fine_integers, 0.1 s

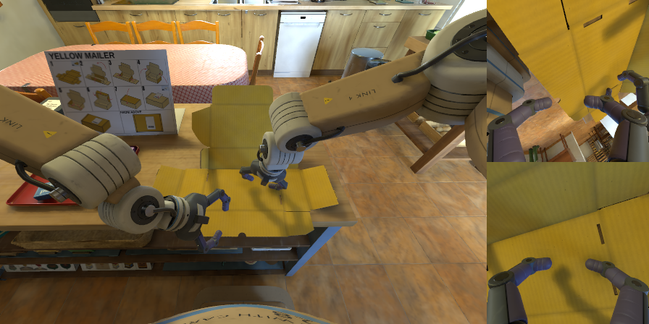R 435 -52 13, 31 9 -95, -28 -94 -19, 48, tips 0 -31 130, 0 33 132. L 297 49 43, 27 -49 -83, 87 -24 43, 45, tips 0 31 130, 0 -30 131. Base. Head 0 48. Camera 104 1 483, 67 0 -75, 0 -100 0
43454,-5225,1316,-29270,4717,-4490,4778,0,-3114,13018,0,3324,13235,29709,4855,4344,20979,14469,-723,4479,0,3101,13020,0,-3037,13069,0,0,0,-2,8388

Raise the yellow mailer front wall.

43838,-5022,166,-30902,636,-4590,4602,0,-3059,12992,0,3194,13137,27971,2902,2195,22220,12960,466,4505,0,3090,12990,0,-3111,13081,0,-3,3,-4,8382
